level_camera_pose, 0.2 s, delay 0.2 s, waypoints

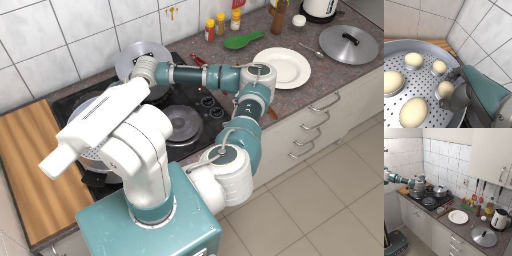R -251 923 710, -6 99 -14, -92 0 40, 48, tips 15 14 124, 24 77 125, 7 78 126, -10 42 56, -22 41 51. Base. Camera 1084, 0 82 57, 100 1 0
R437731428494599486408500540048t500500500i500500500m500500500r500500500l500500500 B500500500

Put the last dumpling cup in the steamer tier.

R437731427493599486408499540034t501513498i499494499m500494499r500499501l501498501
